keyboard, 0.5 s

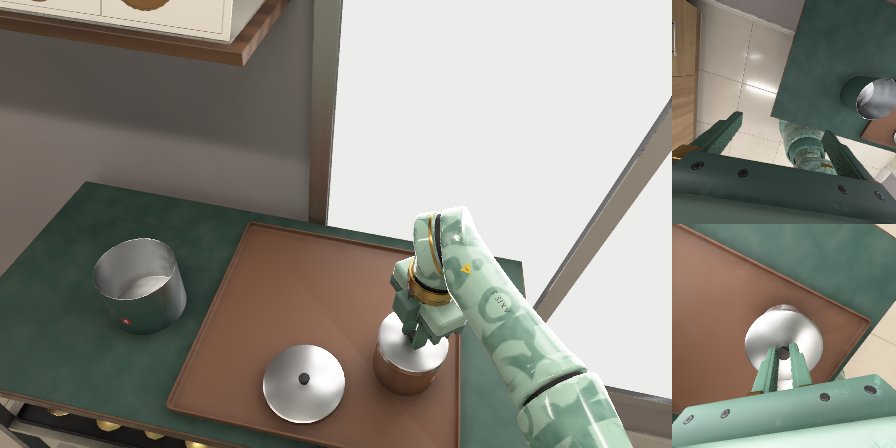R 155 604 358, 0 100 0, 44 0 -90, 16. L -568 406 447, 0 100 0, 99 0 -11, 110. Base. Camera 712, 4 72 69, 100 -6 0

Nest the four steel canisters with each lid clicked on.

R> f13 w1 x16
